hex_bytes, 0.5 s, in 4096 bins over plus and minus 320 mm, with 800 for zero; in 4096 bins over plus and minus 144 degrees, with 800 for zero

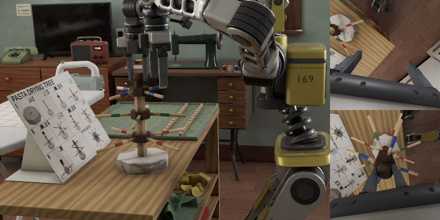R -94 302 1658, 0 100 0, 96 0 -27, 34. L -26 256 1383, 0 100 0, 20 0 -98, 110. Base. Camera 1391, -1 24 97, 100 4 0

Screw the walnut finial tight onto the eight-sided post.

8008008008008007BB964800800800800800800000800800800
